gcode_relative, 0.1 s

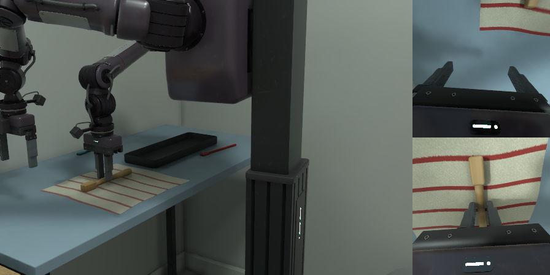R 403 4 27, 0 -1 -100, 99 -16 1, 22. L 535 190 110, 0 0 -100, -99 17 0, 110. Base. Camera -403 1057 461, 40 -88 -24, -91 -42 -1

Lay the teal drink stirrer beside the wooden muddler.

T1 G91 G1 X10.1 Y-12.2 Z8.1 A0.2 B-0.5 C0.1 S32.0
